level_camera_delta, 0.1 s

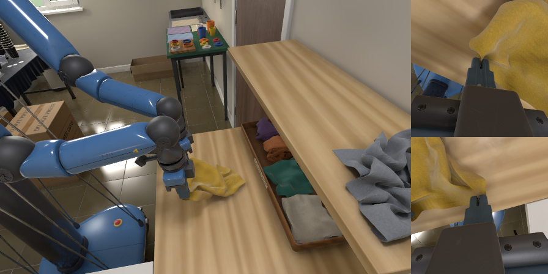R -102 528 383, 7 100 0, 0 0 -100, 2. L -118 567 541, 6 100 3, 47 0 -88, 2. Base. Camera 668, -5 65 76, 100 8 0

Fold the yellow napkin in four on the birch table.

R499489500500500500502 L500489500500500500498 B500500500
